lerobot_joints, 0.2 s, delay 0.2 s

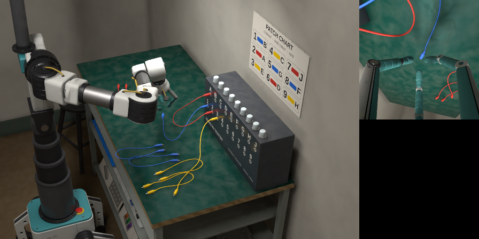R joints 90 46 -102 125 71 -58 -68, 544 -30 108, 22 35 -91, -87 49 -2, 28, tips 0 -21 200, 17 10 199, -18 10 199. Torso joints 359. Base. Camera -79 -1931 1489, 28 76 -59, 94 -35 0
{"j1.pos": 90.0, "j2.pos": 45.8, "j3.pos": -102.1, "j4.pos": 124.6, "j5.pos": 70.7, "j6.pos": -57.5, "j7.pos": -67.6, "grip.pos": 16, "thumb_x.pos": 0.0, "thumb_y.pos": -20.8, "thumb_z.pos": 199.7, "index_x.pos": 17.1, "index_y.pos": 10.4, "index_z.pos": 199.2, "middle_x.pos": -17.5, "middle_y.pos": 10.4, "middle_z.pos": 199.3, "t1.pos": 358.9, "forward.pos": 0.0, "left.pos": 0.0, "turn_left.pos": 0.0}

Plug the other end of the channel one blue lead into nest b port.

{"j1.pos": 83.3, "j2.pos": 38.4, "j3.pos": -105.1, "j4.pos": 118.1, "j5.pos": 62.0, "j6.pos": -53.7, "j7.pos": -71.8, "grip.pos": 16, "thumb_x.pos": 0.0, "thumb_y.pos": -20.9, "thumb_z.pos": 199.7, "index_x.pos": 18.1, "index_y.pos": 10.4, "index_z.pos": 199.2, "middle_x.pos": -17.4, "middle_y.pos": 10.4, "middle_z.pos": 199.3, "t1.pos": 358.9, "forward.pos": 0.1, "left.pos": 0.1, "turn_left.pos": 0.0}
